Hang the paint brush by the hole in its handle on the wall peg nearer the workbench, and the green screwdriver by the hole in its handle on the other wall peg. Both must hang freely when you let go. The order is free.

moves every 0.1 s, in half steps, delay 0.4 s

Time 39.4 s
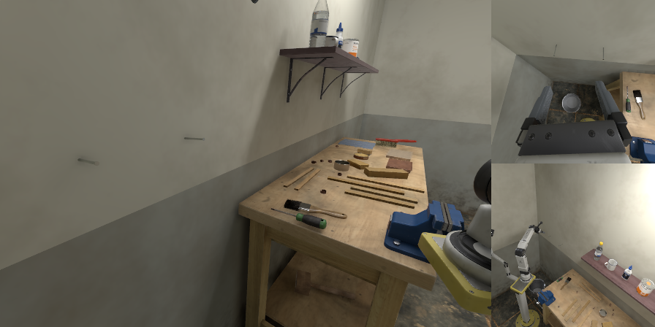C518 R499467341432566532539496592068

hold
R508510507497504499500
R518524518493512499500
R531538529488520499500
R541550540484526499500
R549564547480532497500
R552576552478538496500
R548584554479540495500
R546590555480542492500
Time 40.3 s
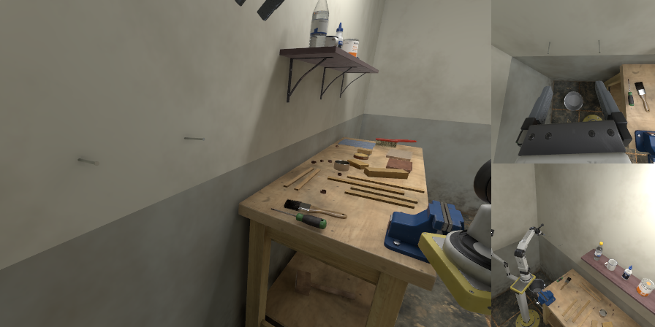C518 R503473346436569534548501588068

R548590554480544492500
R553588554480544492500
R558580556481546494500
R562574554481548498500
R562566551484550499500
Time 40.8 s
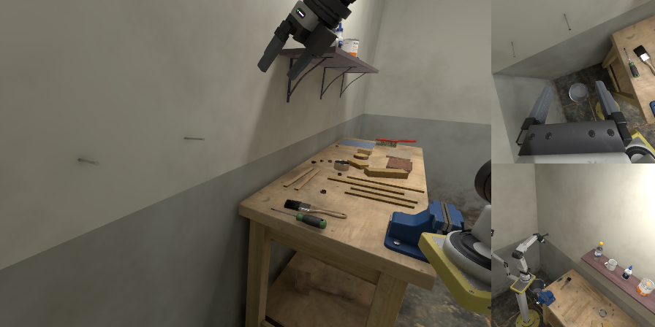C518 R516495360453578540576513564068

R561556549485550501500
R561548549486550503500
R562542547488550504500
R561544545488548504500
R559552544487548500500
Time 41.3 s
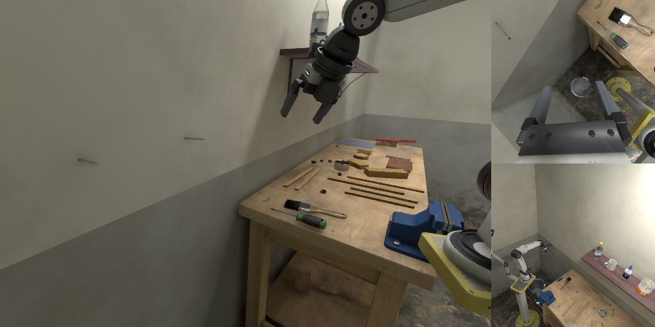C518 R530513372471586542594518528068

R553560542486550498500
R553562542487550496500
R551562541487550496500
R551560541487550496500
R550560540487548496500
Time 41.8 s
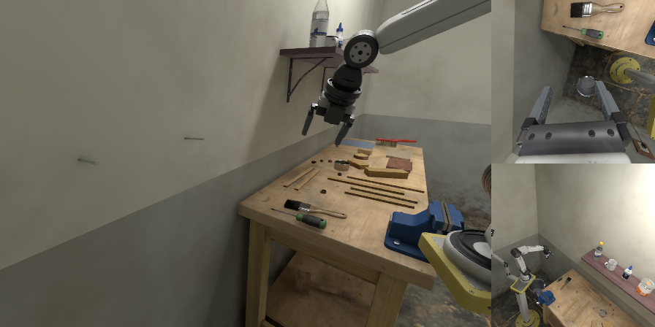C518 R548528386490591539595521476068

R550560540487548496500
R550560540489550497500
R548558541489550497500
R545558540489550497500
R543560541492548497500
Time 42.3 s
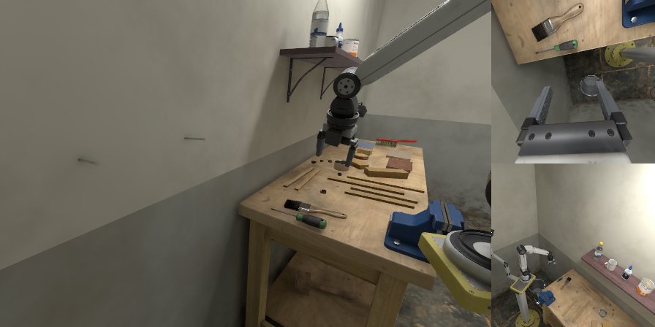C518 R562544396508596528575512435068

R542558541494548497500
R539558541494546497500
R539558541495546498500
R537558542495544498500
R533556542497542499500
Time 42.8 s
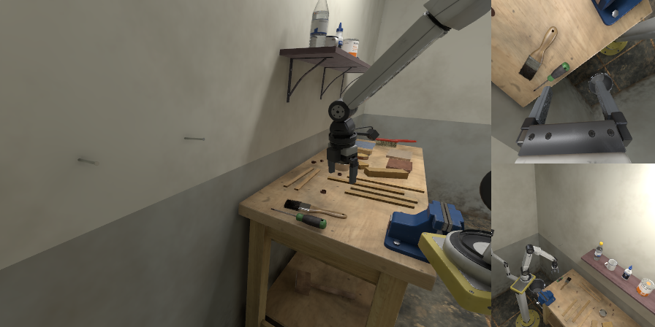C518 R573558406519597513542504409068

R529556543499542498500
R524556546499540498500
R519556546499536498500
R513552543502530499500
R507544539502526499500
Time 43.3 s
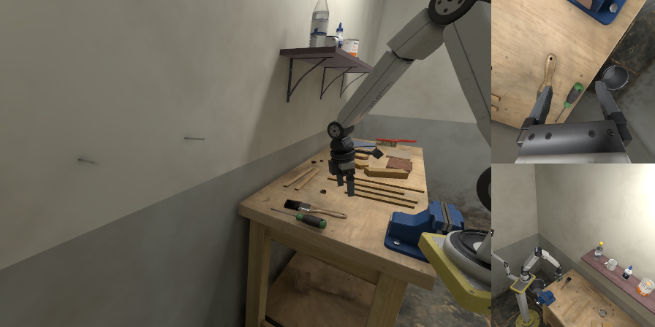C518 R584575418524597498498498400068

R501536533502520499500
R496530527503514501500
R491522522503510501500
R491514518502506499500
R494508510
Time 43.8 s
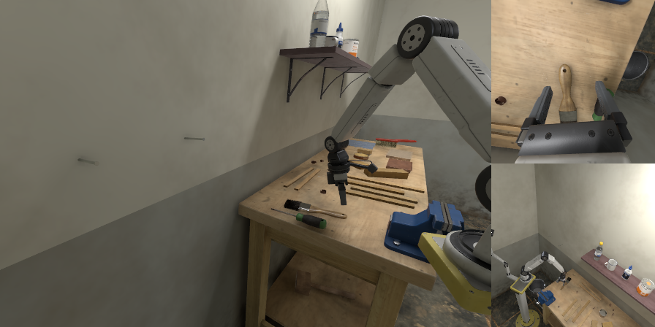C518 R588589430523597491469499405068

R497504504
hold
hold
hold
R503512501501502502493
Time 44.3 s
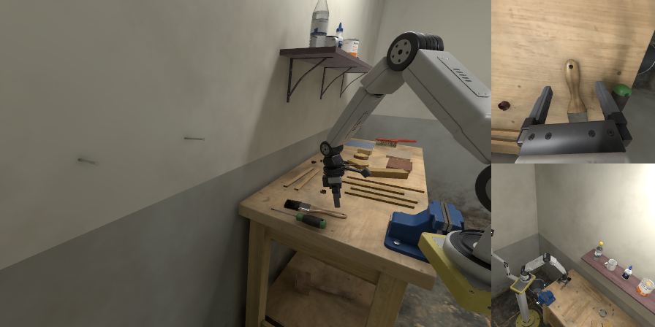C518 R586593434523597491462500407068

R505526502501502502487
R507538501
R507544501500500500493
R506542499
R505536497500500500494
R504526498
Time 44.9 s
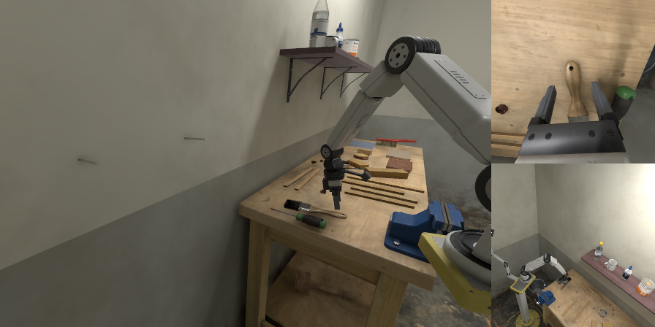C518 R587597434522597491462500408055

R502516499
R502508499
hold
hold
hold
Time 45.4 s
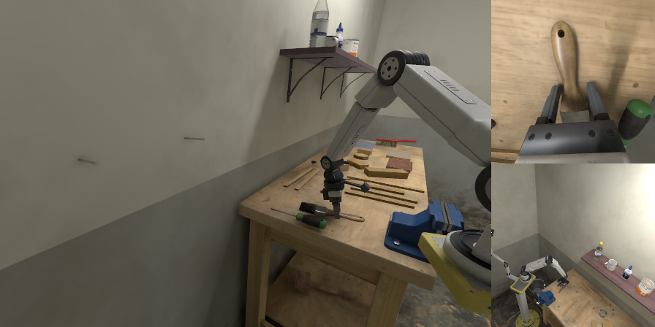C518 R588606434522597491462500408042

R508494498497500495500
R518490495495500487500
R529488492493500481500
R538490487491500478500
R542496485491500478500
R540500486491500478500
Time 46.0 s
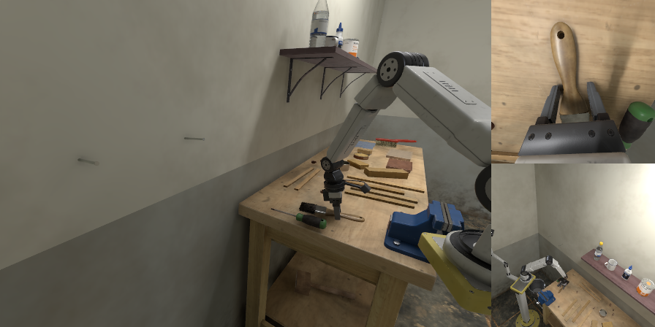C518 R589606434523597490462500408042

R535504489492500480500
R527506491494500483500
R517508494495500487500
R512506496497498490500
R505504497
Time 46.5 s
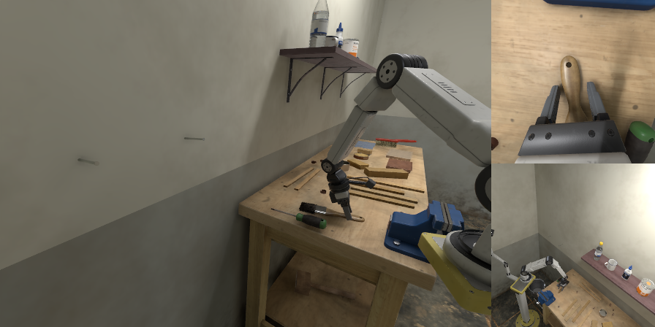C518 R597605431539591484462500408042

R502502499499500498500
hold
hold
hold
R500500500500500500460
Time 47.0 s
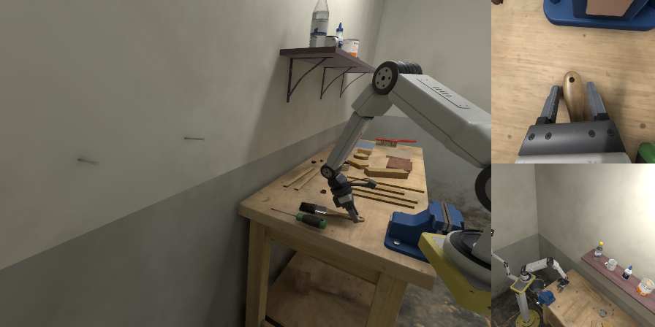C518 R603606429551584480463500407042

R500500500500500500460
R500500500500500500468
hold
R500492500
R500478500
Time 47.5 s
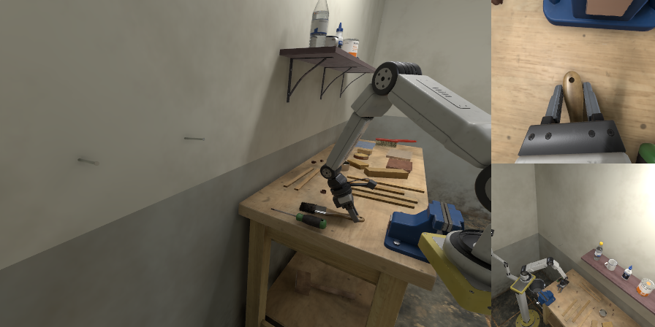C518 R603606429551584480462500407030

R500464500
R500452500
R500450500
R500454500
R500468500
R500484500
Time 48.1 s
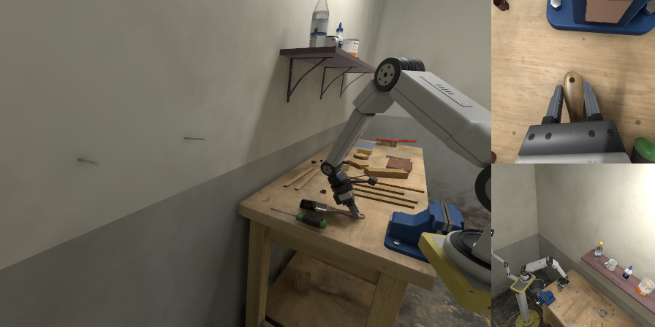C518 R603603429551584480463500407030

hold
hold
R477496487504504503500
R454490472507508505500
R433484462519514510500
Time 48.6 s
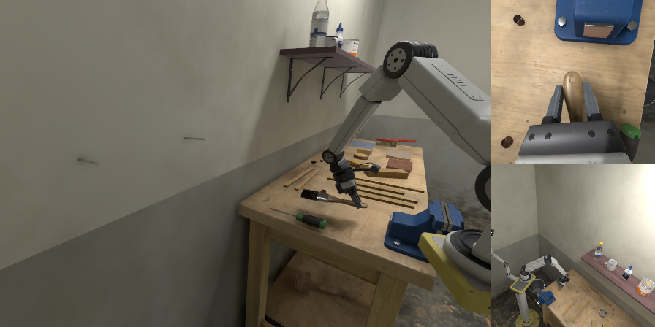C518 R603592429551584480462500407030

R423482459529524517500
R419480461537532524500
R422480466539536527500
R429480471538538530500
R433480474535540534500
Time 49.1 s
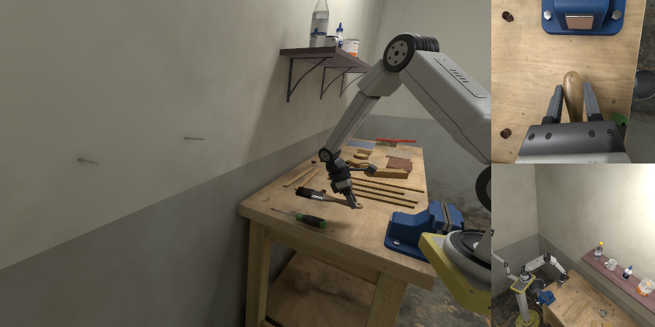C518 R594591424547587483457505410030

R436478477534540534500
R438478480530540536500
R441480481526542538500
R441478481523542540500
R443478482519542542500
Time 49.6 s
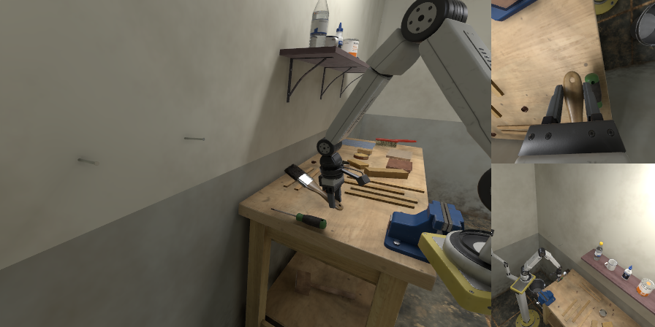C518 R575585415521598503428518433030

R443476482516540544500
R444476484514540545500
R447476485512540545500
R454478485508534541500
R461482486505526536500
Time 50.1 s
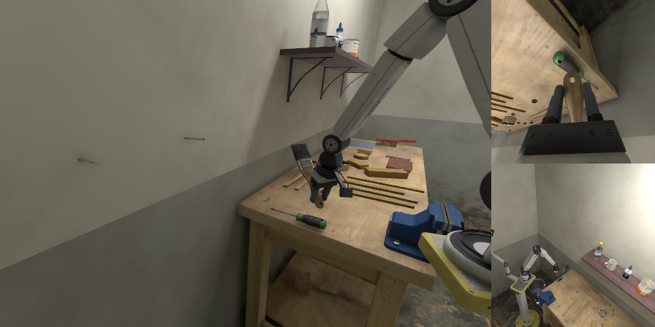C518 R559580410492597524405500469030

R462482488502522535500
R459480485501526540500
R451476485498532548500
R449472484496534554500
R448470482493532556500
